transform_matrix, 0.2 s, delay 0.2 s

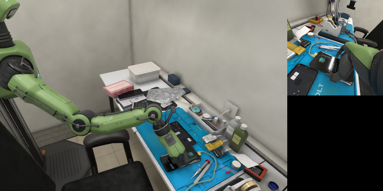R 600 -625 775, 33 -1 -94, -4 -100 -1, 44, tips 15 7 120, 15 88 121, 6 43 69, -10 41 61. Camera 265 -974 1393, 36 75 -56, 90 -44 -1
matrix: 0.942 -0.043 0.333 0.600 -0.044 -0.999 -0.006 -0.625 0.333 -0.009 -0.943 0.775; gripper: 0.044; thumb: 0.015 0.007 0.120; index: 0.015 0.088 0.121; middle: 0.006 0.043 0.069; ring: -0.010 0.041 0.061

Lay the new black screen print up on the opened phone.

matrix: 0.913 -0.060 0.403 0.597 -0.031 -0.997 -0.077 -0.621 0.406 0.058 -0.912 0.816; middle: 0.006 0.043 0.073; ring: -0.010 0.040 0.065
